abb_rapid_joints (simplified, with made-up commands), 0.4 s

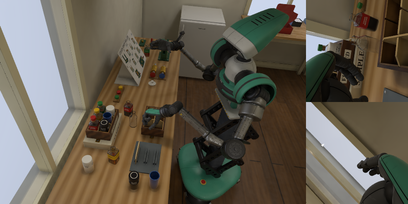R joints -1 25 31 128 -79 46 -147, 437 -260 385, 31 94 10, 89 -33 31, 96, tips 15 -12 123, 21 106 124, 4 106 125, -13 107 122, -28 104 102. L joints 41 45 -38 112 45 -64 -20, 548 163 135, 41 22 -89, -55 83 -4, 26, tips 15 -26 124, 24 -67 126, 6 -67 125, -10 -40 66, -21 -39 60. Torso joints 299. Base. Camera 662 1021 1061, -11 -75 -66, -99 11 5
T_ROB_R: MoveAbsJ [-1.4,24.7,30.8,128.3,-78.7,45.6,-147.2], v10, fine, tool0;
T_ROB_R: g_MoveTo 96.0;
T_ROB_R: Set_thumb [14.9,-12.0,123.1];
T_ROB_R: Set_index [21.1,105.6,124.2];
T_ROB_R: Set_middle [3.9,106.3,125.3];
T_ROB_R: Set_ring [-12.5,106.7,121.6];
T_ROB_R: Set_little [-28.1,104.4,102.2];
T_ROB_L: MoveAbsJ [40.5,45.4,-37.7,111.8,44.7,-63.9,-19.8], v10, fine, tool0;
T_ROB_L: g_MoveTo 26.2;
T_ROB_L: Set_thumb [15.0,-26.1,124.4];
T_ROB_L: Set_index [23.8,-67.3,125.7];
T_ROB_L: Set_middle [6.3,-67.4,125.0];
T_ROB_L: Set_ring [-9.7,-40.3,66.1];
T_ROB_L: Set_little [-20.9,-38.8,59.9];
Set_torso [299.0];
Set_base [0.0,0.0,0.0];

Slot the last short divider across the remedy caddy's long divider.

T_ROB_L: MoveAbsJ [42.7,41.1,-38.2,107.3,31.0,-71.9,-4.9], v100, fine, tool0;
T_ROB_L: Set_thumb [15.0,-26.2,124.3];
T_ROB_L: Set_index [23.7,-67.3,125.7];
T_ROB_L: Set_middle [6.3,-67.4,124.9];
T_ROB_L: Set_ring [-9.7,-40.1,65.6];
T_ROB_L: Set_little [-20.6,-38.7,60.0];
